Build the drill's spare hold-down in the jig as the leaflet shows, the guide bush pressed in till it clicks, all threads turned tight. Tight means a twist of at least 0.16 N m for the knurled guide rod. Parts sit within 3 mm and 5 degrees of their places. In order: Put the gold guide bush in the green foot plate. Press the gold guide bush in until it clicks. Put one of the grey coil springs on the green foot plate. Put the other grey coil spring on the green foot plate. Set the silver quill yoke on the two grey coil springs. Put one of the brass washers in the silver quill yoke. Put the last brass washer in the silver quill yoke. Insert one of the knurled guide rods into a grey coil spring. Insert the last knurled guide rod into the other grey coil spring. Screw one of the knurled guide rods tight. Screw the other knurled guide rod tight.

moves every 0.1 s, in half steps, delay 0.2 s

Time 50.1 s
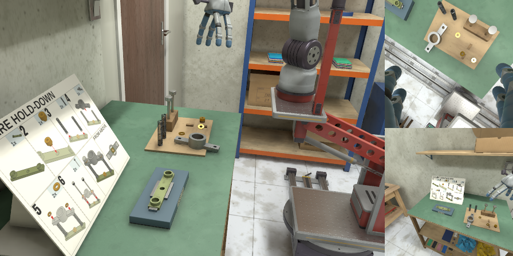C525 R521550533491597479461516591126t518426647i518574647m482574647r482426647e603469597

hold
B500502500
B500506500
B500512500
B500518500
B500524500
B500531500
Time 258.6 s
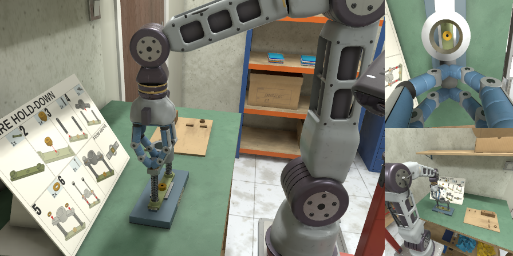C525 R483594413500600501597500476000t519496645i518505646m482505647r482495646e574505411

R500500500500618500500
R500500500500620500500r500545461
R500500500502622501500
R500500500502622501500
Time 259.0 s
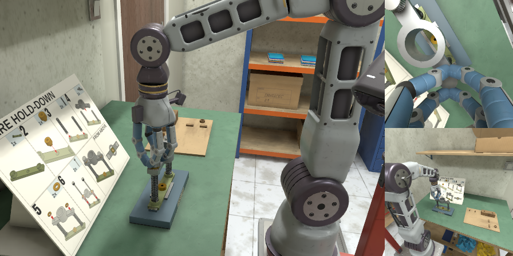C525 R483594413500600500567500425000t519497645i518505646m482505647r482496646e574505411

R500500500500620500500
R500500500500620500500
R500500500500622500500
R500500500500622500500
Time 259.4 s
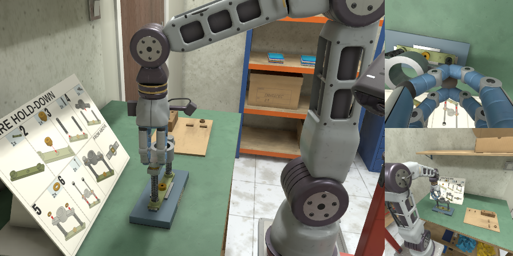C525 R483594413500600500489500401000t519497645i518505646m482505646r482496646e574505411

R500500500502620501500
R500500500502620501500
R500500500500620500500
R500500500500622500500
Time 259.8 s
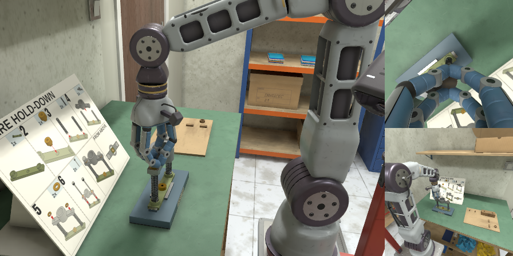C525 R483594413500600500419500442000t519497645i518505646m482505647r482496646e574505411

R500500500500622500500
R500500500502622501500
R500500500502620501500
R501500498502620501500
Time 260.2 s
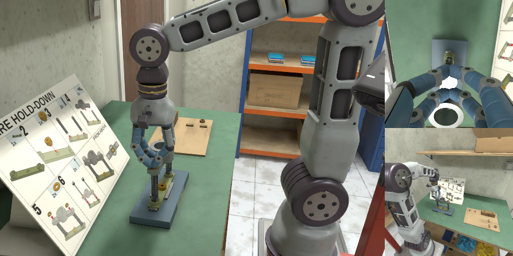C525 R483594413500600500402500521000t519497645i518505646m482505647r482496646e574505411

R501500498500620500500
R500500500500622500500
R500500500500622500500
R500500500502622501500
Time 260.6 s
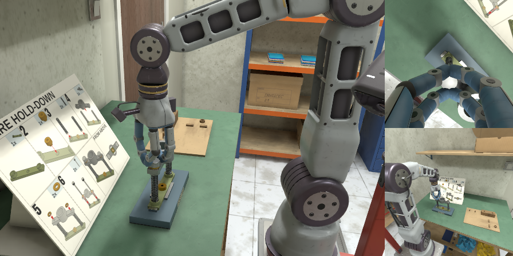C525 R483594413500600500450500587000t519497645i518506646m482505647r482496646e574505411

R500500500502620501500
R498500499500620500500
R498500499500620500500
R500500500500622500500
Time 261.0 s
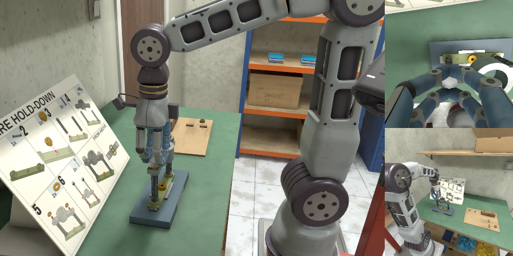C525 R483594413500600500531500595000t519497645i518505646m482505647r482496646e574505411

R500500500500622500500
R500500500500596500500
R500500500501550498500
R500500500500516500500
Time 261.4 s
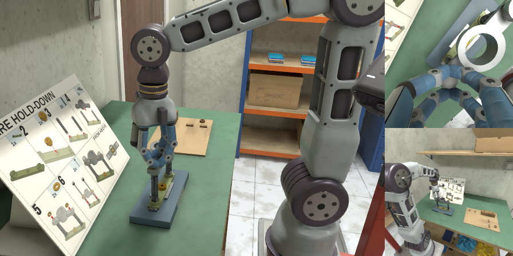C525 R483594413500600500592500540000t519497645i518505646m482505647r482496646e574505411

R500500500500502500500
R500500500
hold
hold
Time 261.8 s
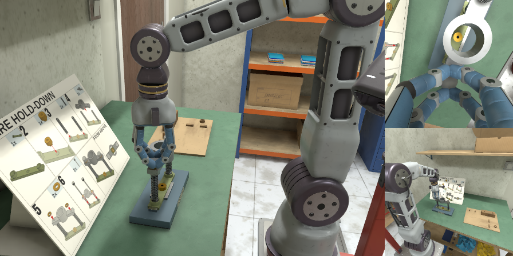C525 R483594413500600500598500518000t519497645i518505646m482505647r482496646e574505411

hold
R500502500
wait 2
Rt499530478i500457464m500455461
Rt499521486i500466476m500465474r500535474
Rt499503497i500489493m500489492r500511492
Rt500489501i500508500m500509499r500491499
Rt500488502i500510501m500511500r500489500
Ri500510502
Rt499494502r500491502
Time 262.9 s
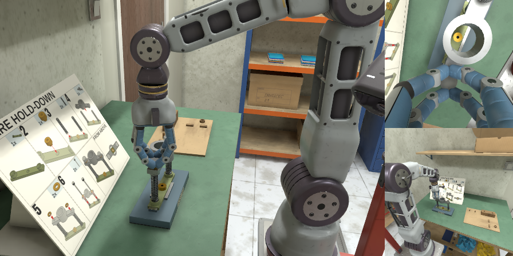C525 R483594413500600500598500519000t519494644i518506645m482506645r482494645e574505411

Rt499499501r500497501
R500498500
R500490500t500501499
R500482500500492500500t500500499
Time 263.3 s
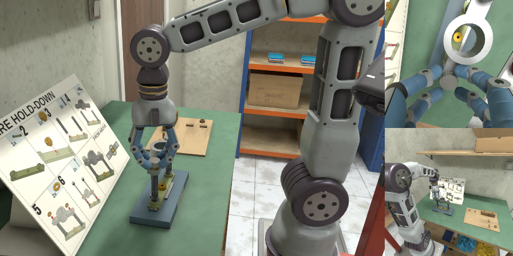C525 R483594413500600500598500519016t518483647i518516647m482515646r482483647e574505411

R500484500500454500500
R498492499500414500500
R498498499500388500500
R500500500500384500500
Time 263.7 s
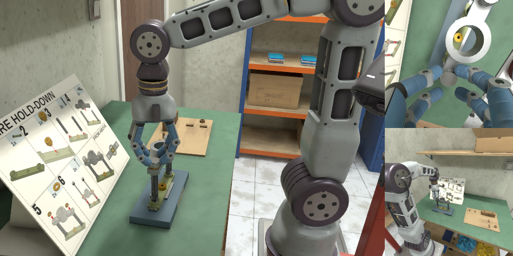C525 R483592413500600500595500530016t518484646i518516647m482516646r482484647e575505411

R500500500498382499500
R500500500498382499500
R499500502498382499500
R502500501500382500500
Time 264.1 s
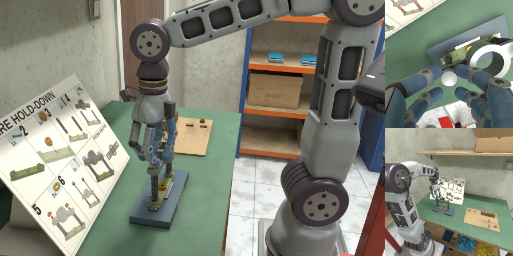C525 R483591413500600500546500589016t518484646i518516647m482516646r482484647e575505411

R500500500500382500500
R500500500500382500500
R500500500498382499500
R500500500498382499500
